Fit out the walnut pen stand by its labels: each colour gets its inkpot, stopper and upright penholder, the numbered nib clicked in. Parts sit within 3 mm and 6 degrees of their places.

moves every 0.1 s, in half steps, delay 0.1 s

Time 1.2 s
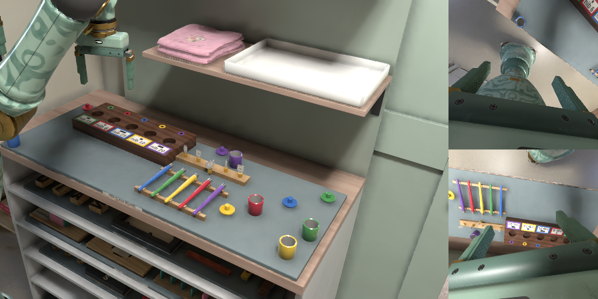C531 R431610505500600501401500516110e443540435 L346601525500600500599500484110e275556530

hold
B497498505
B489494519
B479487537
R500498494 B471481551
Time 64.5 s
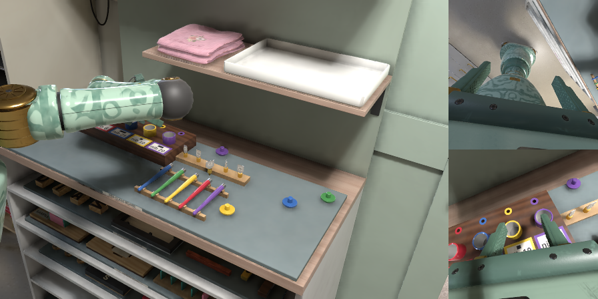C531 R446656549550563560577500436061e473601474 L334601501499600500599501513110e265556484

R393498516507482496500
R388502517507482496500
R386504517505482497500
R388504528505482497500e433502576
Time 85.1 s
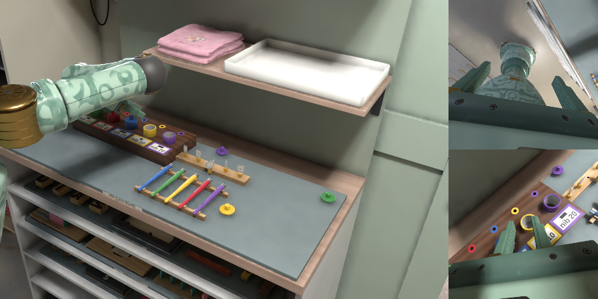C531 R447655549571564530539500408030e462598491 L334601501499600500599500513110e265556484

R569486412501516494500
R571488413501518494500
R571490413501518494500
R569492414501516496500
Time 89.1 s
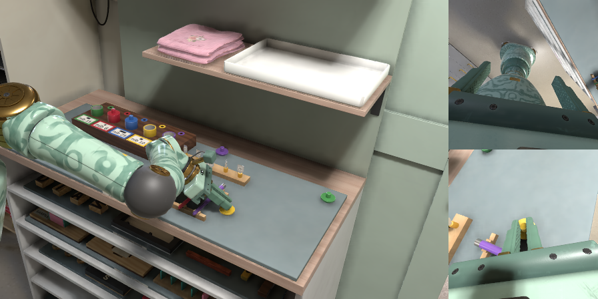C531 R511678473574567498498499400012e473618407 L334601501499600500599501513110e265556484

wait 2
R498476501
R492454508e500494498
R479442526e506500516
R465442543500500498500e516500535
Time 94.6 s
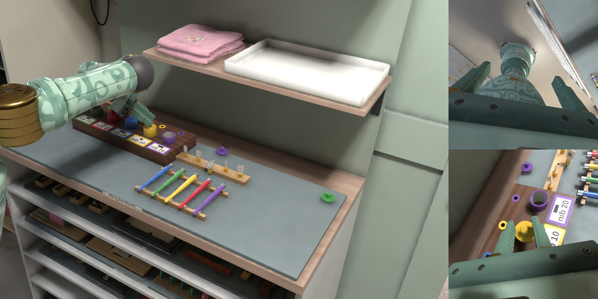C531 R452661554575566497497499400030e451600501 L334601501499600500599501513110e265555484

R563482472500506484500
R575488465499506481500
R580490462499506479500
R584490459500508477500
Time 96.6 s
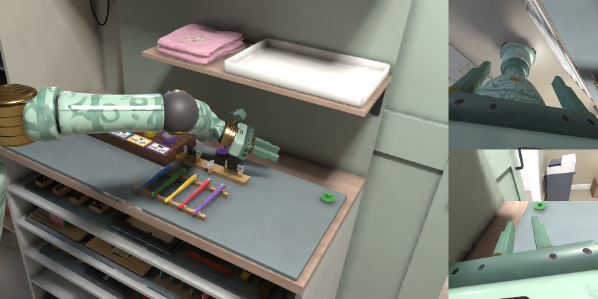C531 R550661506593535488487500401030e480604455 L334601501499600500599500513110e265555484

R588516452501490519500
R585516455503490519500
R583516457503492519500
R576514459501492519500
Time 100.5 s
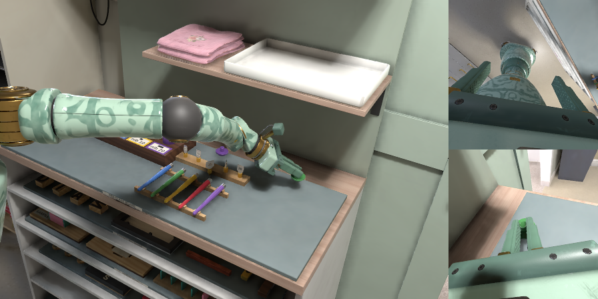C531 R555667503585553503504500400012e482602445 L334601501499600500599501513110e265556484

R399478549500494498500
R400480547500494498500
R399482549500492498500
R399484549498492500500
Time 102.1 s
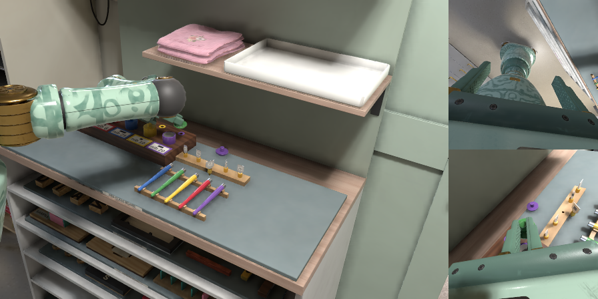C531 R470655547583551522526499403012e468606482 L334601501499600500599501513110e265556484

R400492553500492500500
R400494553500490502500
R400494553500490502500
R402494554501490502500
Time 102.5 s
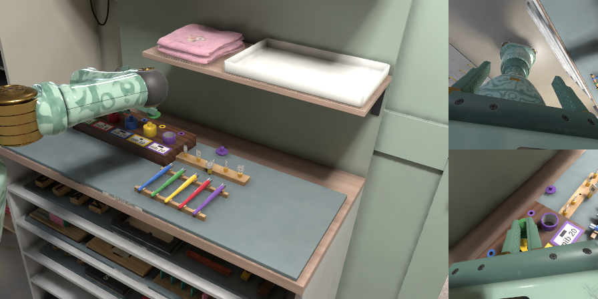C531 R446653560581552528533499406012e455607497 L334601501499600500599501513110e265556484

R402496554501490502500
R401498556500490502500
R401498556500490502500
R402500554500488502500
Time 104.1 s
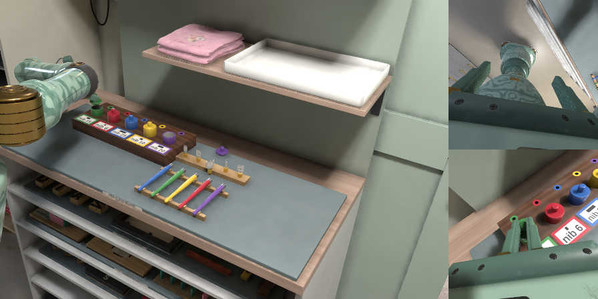C531 R401659586574555539548499412012e411614516 L334601501499600500599501513110e265556484

R499516498
R498518500
R500516500
R500514498
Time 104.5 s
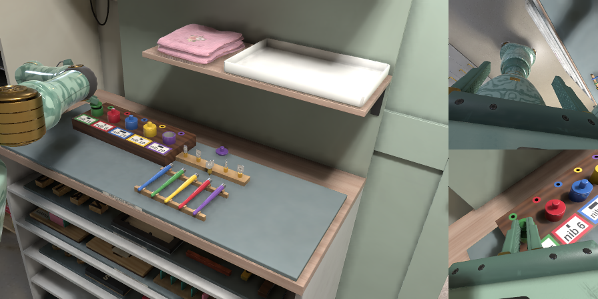C531 R401663586574555539548499412012e410616515 L334601501499600500599501513110e265556484

R500512498
hold
hold
hold
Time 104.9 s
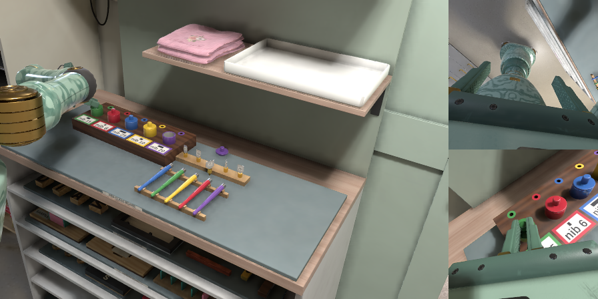C531 R401665586574555539548499412012e410616515 L334601501499600500599501513110e265556484

R500498498500500500517
hold
hold
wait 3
R500488498
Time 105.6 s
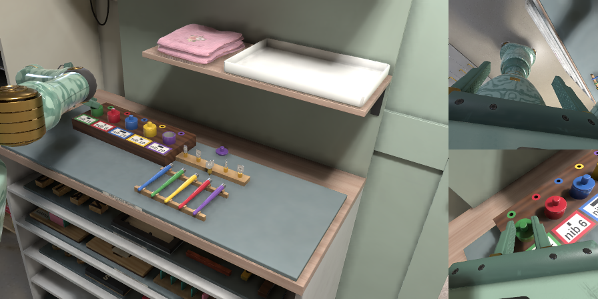C531 R401665586574555539548499412029e410616515 L334601501499600500599501513110e265556484

R501468496e512478503
R506458485499496506500
R513460466493488513500
R521470448489482518500
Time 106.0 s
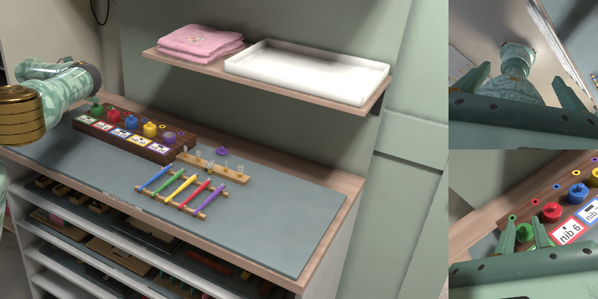C531 R402657581568561542553499415029e418611515 L334601501500600500599500513110e265556484

R527484433484480521500
R529500425482478522500
R530506423480478522500
R530510421480478522500
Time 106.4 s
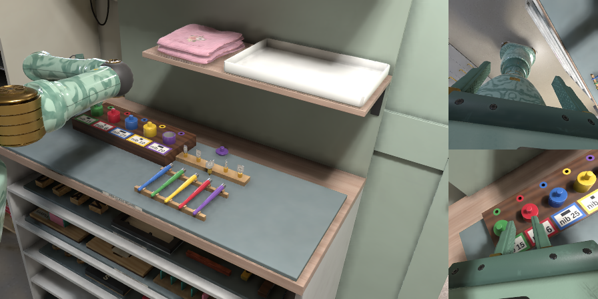C531 R407656568552573544565499424029e440608508 L334601501500600500599500513110e265556484

R535510418478478521500
R540512413476478521500
R545510410476478521500
R546510415477478519500
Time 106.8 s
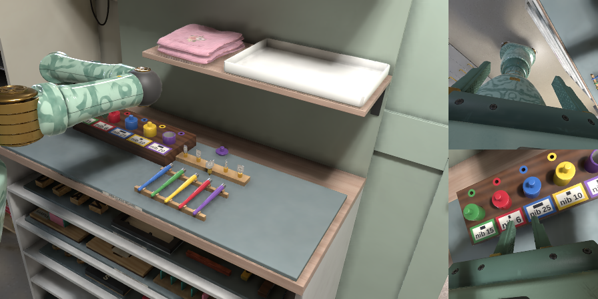C531 R417658548530587538578500438029e460608493 L334601501500600500599500513110e265556484

R542510422478480515500
R535510436483486512500
R523508456487490509500
R513506474491494504500
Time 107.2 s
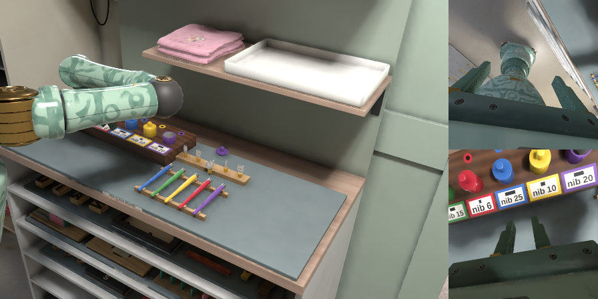C531 R423660537520593532584500445029e470606479 L334601501499600500599500513110e265556484

R505504489
hold
hold
hold
R500498498 B502503496
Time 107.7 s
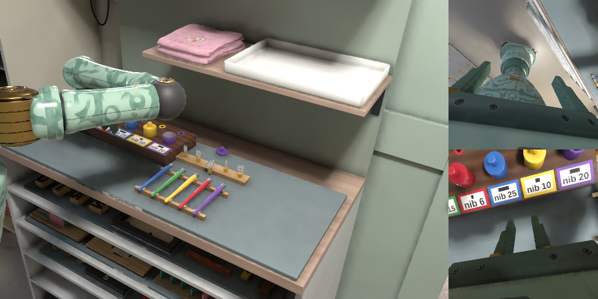C531 R423660536520593530584499446029e471606478 L334601501499600500599501513110e265556484

B506511485
B513521470
R496498501500500500500 B519530457
B523535449
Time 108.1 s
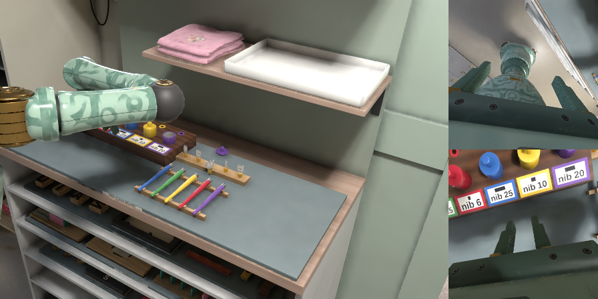C531 R424660533521593529581500441029e467606472 L333601504499600500600501507110e262556494

B524537447
B522534451
B517527461
B510517475
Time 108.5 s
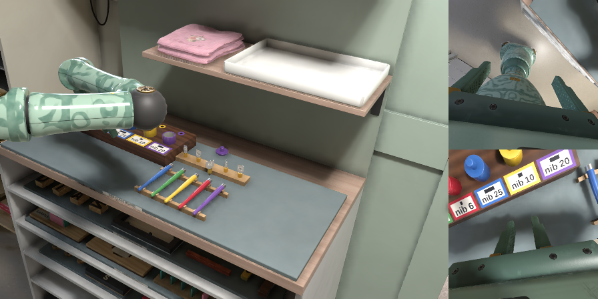C531 R425660529525593525571500430029e459606461 L330601514500600500600500492110e259556513

hold
hold
hold
hold
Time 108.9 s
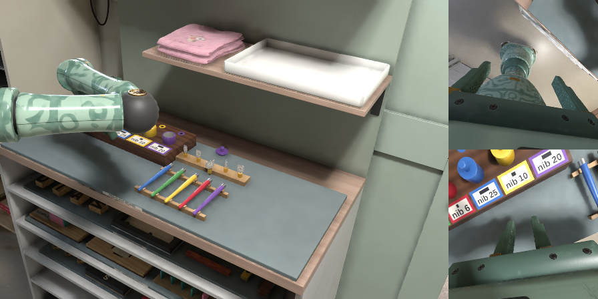C531 R426660527526593524569500428029e458606460 L331601515499600500599501489110e259556515

hold
R517498490497498503500
R537498476494494507500
R556504465489492510500
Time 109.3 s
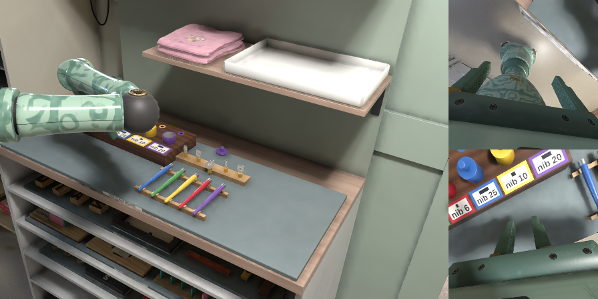C531 R428660526524594523570500429029e460605456 L330601515500600500599500490110e259556515

R567514457486490513500
R574520451484490515500
R578522445482488514500
R575522440482486516500
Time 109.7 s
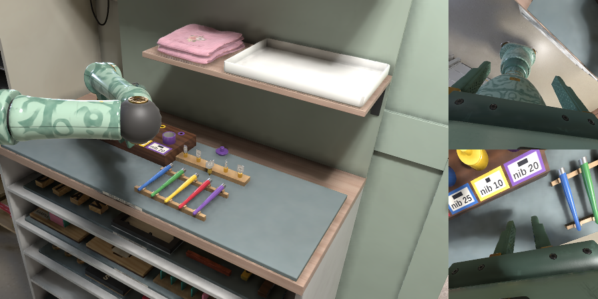C531 R442663517513598515575500434029e462602441 L331601515500600500599500490110e259556515

R570522435482486516500
R568522428480486514500
R563522429480486514500
R555522437483486512500
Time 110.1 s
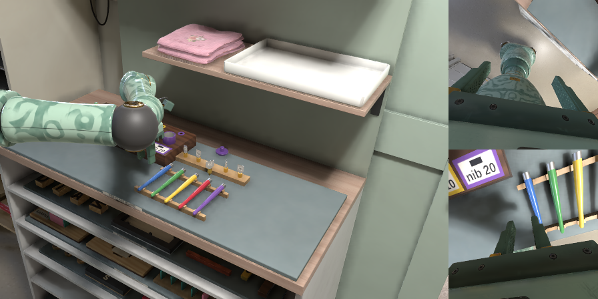C531 R457668503502600503581500442029e461599430 L331601515500600500599500490110e259556515

R544520447485490509500
R530520464490494506500
R517518480495496503500
R506512491
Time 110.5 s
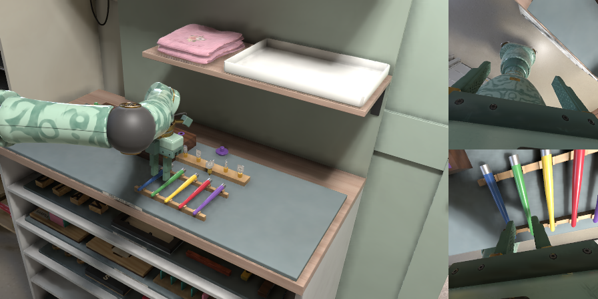C531 R466672494495600494585501447029e461598428 L331601515500600500599501490110e259556515

hold
hold
hold
R500498500
R501500502
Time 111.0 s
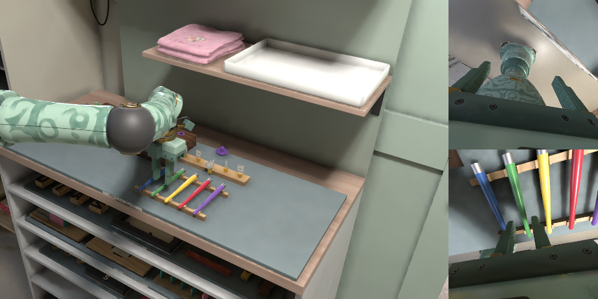C531 R466673493495600494585501448029e461598428 L331601515499600500599501490110e259556515

R512504519
R524510537498498500500
R530518545
R528524544
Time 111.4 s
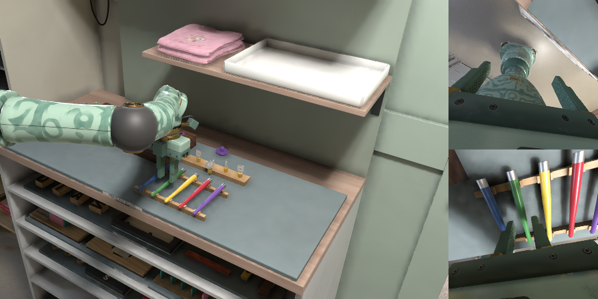C531 R471676500495600493586500449029e462601435 L331601515499600500599501490110e259556515

R522526534
R515522524
R507512512
hold
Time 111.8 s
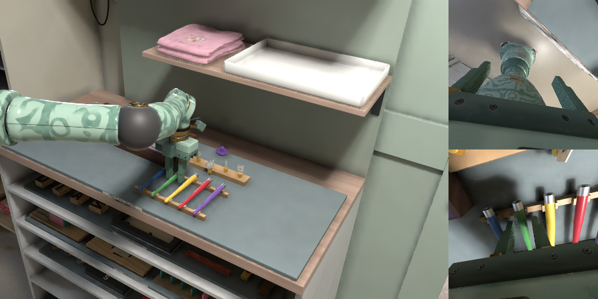C531 R474680505495600493586500448029e461605442 L331601515500600500599501490110e259556515

R500500500
hold
R498498500500500500471
R498498500
hold
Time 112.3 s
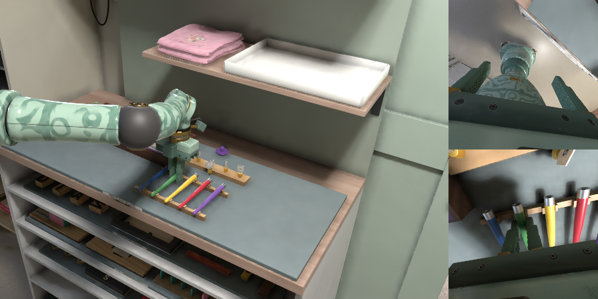C531 R474680505496600493586500449013e461605442 L331601515499600500599501490110e259556515

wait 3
R495476503502500500500
R490456508504500499500
R475446518510502494500
R457448531513504491500
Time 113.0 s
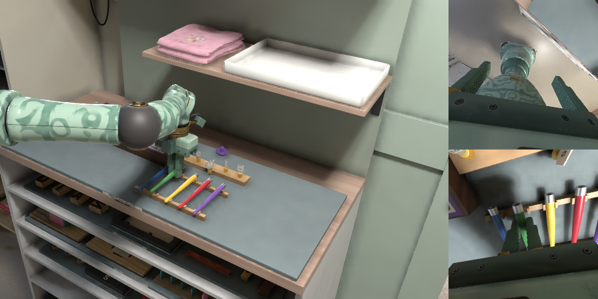C531 R472675506496600495586501449013e462603440 L331601515499600500599501490110e259556515

R440448543517504488500
R428452550522506487500
R419454552524506485500
R416456555525506484500
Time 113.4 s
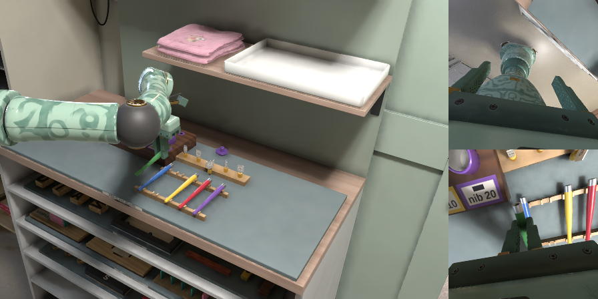C531 R459664515506599509584500445013e462602440 L331601515499600500599501490110e259556515

R416456557527508484500
R417456560527508482500e495504552
R420454564528506480500e492502566
R423452569530506479500
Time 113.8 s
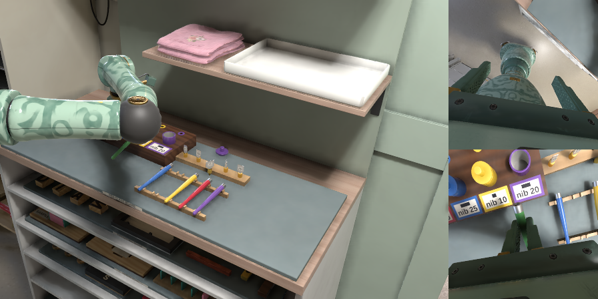C531 R439654530522593528580499441013e461603451 L331601515499600500599501490110e259555515

R429456571530508479500
R436458573531508477500
R442458574531506477500
R446460575531506477500
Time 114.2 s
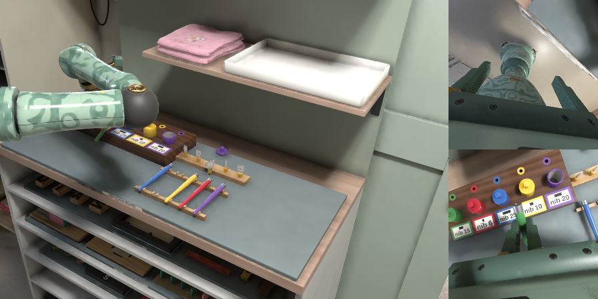C531 R427646543537582544577499437013e455605470 L331601515499600500599501490110e259556515

R452462577531506477500
R456466578529506474500
R460468577529504474500e446502575
R463470575529504474500
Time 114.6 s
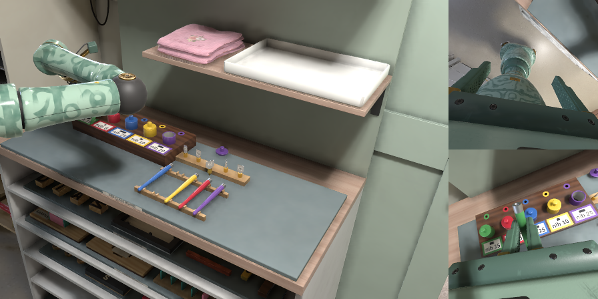C531 R417639560552564557574499433013e444606487 L331601515499600500599501490110e259556515

R466472576529504474500
R470476577529506474500
R472480580527504474500
R476486580527504474500
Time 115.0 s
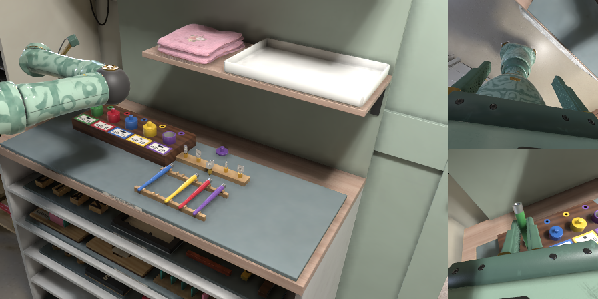C531 R410633579566537566571499430013e431608500 L331601515499600500599501490110e259556515

R478494579527504474500
R480506573525504475500
R485534552517502482500
R493558529509500488500
